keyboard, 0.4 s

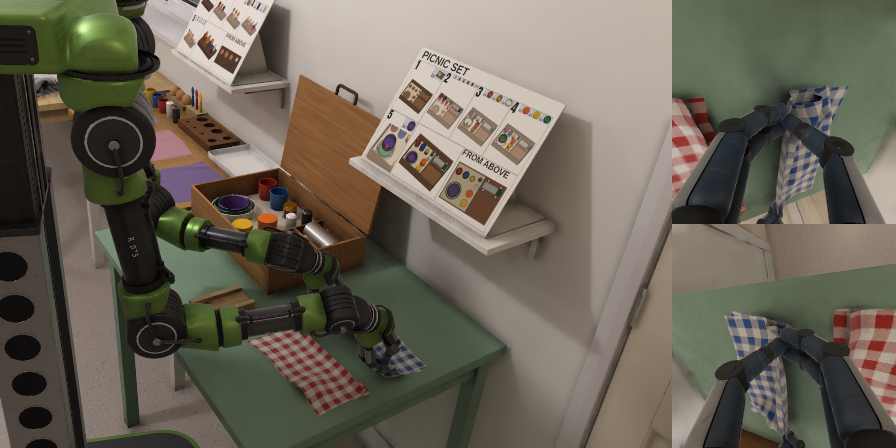R 191 979 1127, 27 95 17, -79 32 -52, 0, tips 0 -6 145, 12 5 147, -12 5 147. L 75 979 1321, 27 95 17, 81 -32 49, 0, tips 0 7 146, 12 -5 147, -12 -4 147. Base. Camera 1027, 4 49 87, 100 -9 0

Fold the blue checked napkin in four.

R> a9 f11 s6 L> a9 f12 s6
